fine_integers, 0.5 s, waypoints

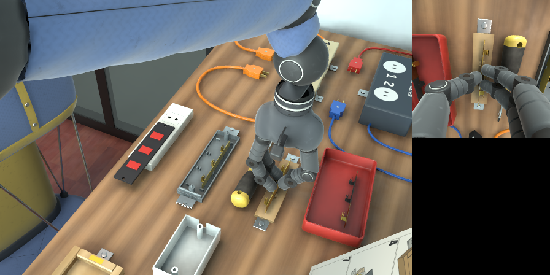R 649 255 32, 0 1 -100, -97 -25 0, 0, tips 0 -10 176, 15 9 177, -15 8 178. Base. Camera 890 -241 660, -46 55 -70, 76 65 1
64931,25541,3173,-24815,19154,32,0,0,-996,17587,1517,922,17734,-1517,846,17764,0,0,0

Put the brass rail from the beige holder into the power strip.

64081,25261,6918,-26464,16933,79,0,0,137,17074,1517,-78,17334,-1517,-130,17354,3,3,0
